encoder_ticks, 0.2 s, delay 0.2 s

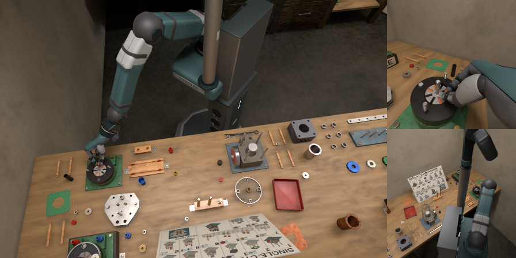R joints -82 56 91 -19 44, 129 696 77, -36 42 -83, 68 73 7, 0, tips 17 39 124, 17 54 126, 6 45 63. Torso joints 674. Base. Camera -423 729 1014, 31 -38 -87, -79 -62 -1
1121,2690,3089,1827,2554,0,17,39,124,17,54,126,6,45,63,674,0,0,2048

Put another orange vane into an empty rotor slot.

1120,2697,3083,1825,2555,0,18,47,121,18,45,122,6,45,62,674,0,0,2048
